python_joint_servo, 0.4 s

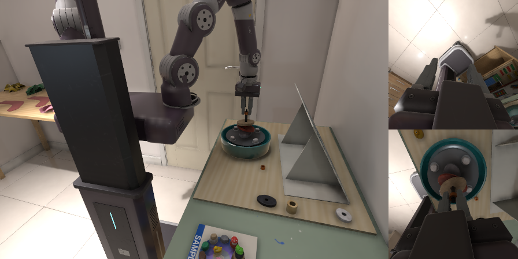R joints 45 28 6 131 0 16 -42, 271 -398 988, 0 0 -100, -6 -100 0, 17. L joints 36 13 25 121 0 21 0, 295 356 1006, 0 0 -100, 58 -82 0, 66. Torso joints 788. Base. Camera -603 -441 1367, 84 27 -47, 28 -96 -6
right.servo_j([0.782, 0.489, 0.102, 2.279, 0.003, 0.277, -0.727])
right.gripper.move(0.017)
left.servo_j([0.621, 0.219, 0.443, 2.115, 0.004, 0.367, -0.008])
left.gripper.move(0.066)
torso.move(0.788)
base.move(0.000, 0.000, 0.000)

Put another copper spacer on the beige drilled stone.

right.servo_j([0.783, 0.571, 0.151, 2.249, 0.004, 0.173, -0.728])
right.gripper.move(0.000)
